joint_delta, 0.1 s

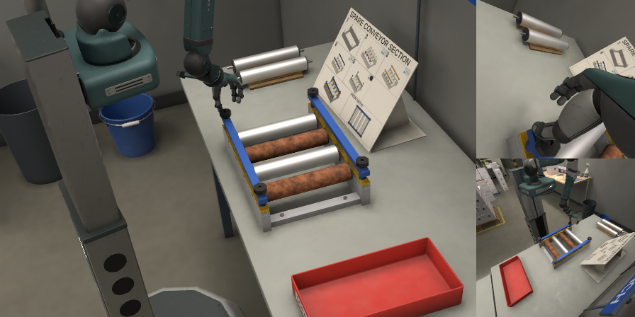R joints -25 71 126 -54 0, 398 174 138, 0 0 -100, 90 43 0, 49, tips 25 18 124, 24 82 126, 6 83 125. Torso joints 936. Base. Camera -206 -1425 1220, 28 75 -60, 89 -44 -12

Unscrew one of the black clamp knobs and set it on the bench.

R515507516478500509t495491501i500500500m500500500 B500500500
